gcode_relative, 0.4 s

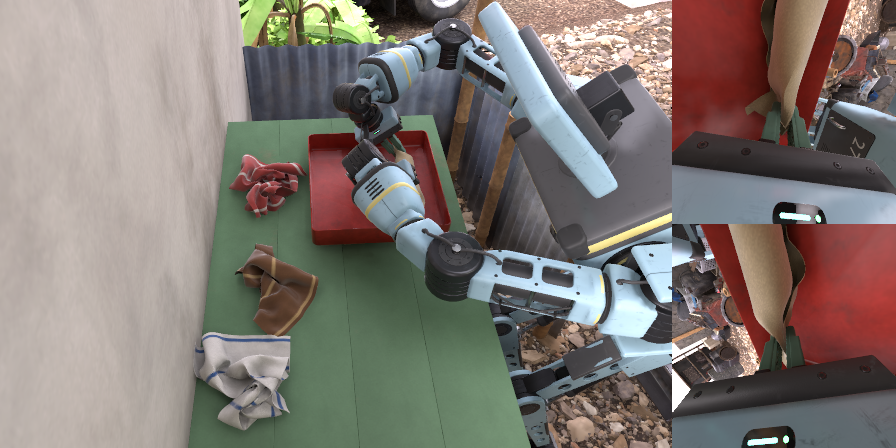R 412 -357 57, -60 1 -80, 80 0 -60, 8. L 405 -180 60, -60 -21 -77, -79 1 61, 11. Base. Camera 642 735 974, -4 -68 -73, -100 6 0

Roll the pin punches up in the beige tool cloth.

T1 G91 G1 X10.7 Y0.0 Z-7.0 A-0.2 B-0.5 C0.3 S5.9
T2 G91 G1 X7.2 Y0.0 Z-5.1 A0.0 B0.0 C0.0 S5.6
